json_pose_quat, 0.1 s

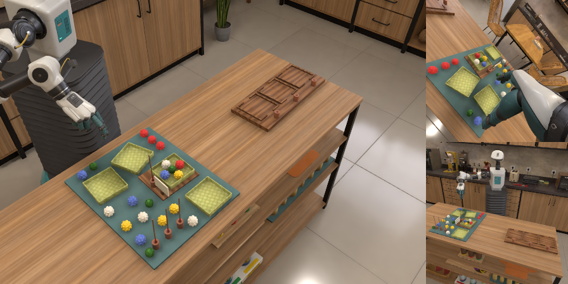R 466 -414 215, -2 0 -100, 100 -7 -2, 96, tips 15 -12 123, 23 106 124, 6 106 125, -10 40 66, -21 39 60. Base. Camera 1176 -1152 1095, -25 66 -71, 93 36 0
{"arm": {"position": [0.466, -0.414, 0.215], "rotation": [0.005, -0.731, -0.682, 0.007], "gripper": 0.096, "thumb": [0.015, -0.012, 0.123], "index": [0.023, 0.106, 0.124], "middle": [0.006, 0.106, 0.125], "ring": [-0.010, 0.040, 0.066], "little": [-0.021, 0.039, 0.060]}, "base": [0.000, 0.000, 0.000]}

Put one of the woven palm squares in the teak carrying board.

{"arm": {"position": [0.474, -0.427, 0.187], "rotation": [0.000, -0.771, -0.637, 0.004]}}
